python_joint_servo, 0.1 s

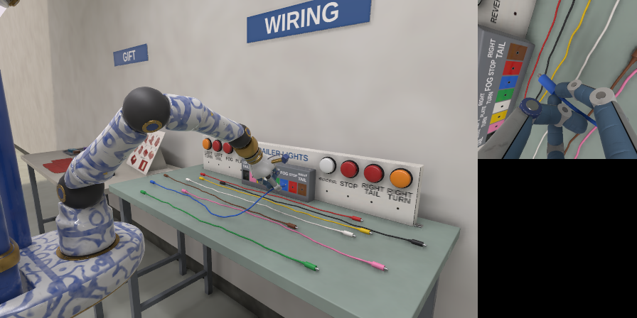R joints 87 49 76 105 -77 33 -143, 578 -300 110, 63 -17 -76, -74 19 -65, 13, tips 0 26 110, 9 1 143, -8 1 143. Torso joints 501. Base. Camera -257 -800 426, 76 61 -22, 62 -78 -1
arm.servo_j([1.523, 0.860, 1.323, 1.838, -1.337, 0.581, -2.499])
arm.gripper.move(0.013)
arm.move_thumb(0.000, 0.026, 0.110)
arm.move_index(0.009, 0.001, 0.143)
arm.move_middle(-0.008, 0.001, 0.143)
torso.move(0.501)
base.move(0.000, 0.000, 0.000)

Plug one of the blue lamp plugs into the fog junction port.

arm.servo_j([1.466, 0.938, 1.342, 1.787, -1.300, 0.599, -2.657])
arm.gripper.move(0.000)
arm.move_thumb(0.000, 0.025, 0.111)
arm.move_index(-0.003, 0.000, 0.137)
arm.move_middle(0.004, 0.000, 0.136)
